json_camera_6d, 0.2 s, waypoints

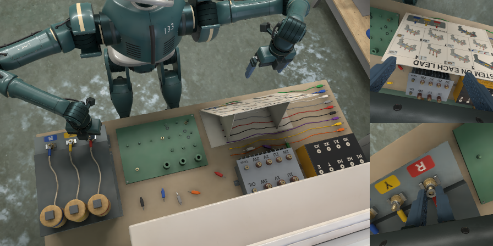R -364 48 1095, -11 38 92, 99 5 10, 15. L 271 -177 986, -12 38 92, 96 -19 20, 110. Base. Camera 1987, 11 -38 -92
{"right": {"position": [-0.364, 0.048, 1.095], "rotation": [0.003, -0.925, 0.379, 0.994, 0.046, 0.103], "gripper": 0.015}, "left": {"position": [0.271, -0.177, 0.986], "rotation": [-0.251, -0.904, 0.345, 0.961, -0.190, 0.200], "gripper": 0.110}, "base": [0.000, 0.000, 0.000]}

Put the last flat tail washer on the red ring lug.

{"right": {"position": [-0.364, 0.050, 1.100], "rotation": [0.004, -0.926, 0.379, 0.994, 0.046, 0.103], "gripper": 0.012}, "left": {"position": [0.271, -0.178, 0.986], "rotation": [-0.251, -0.904, 0.345, 0.961, -0.190, 0.200], "gripper": 0.110}, "base": [0.000, 0.000, 0.000]}
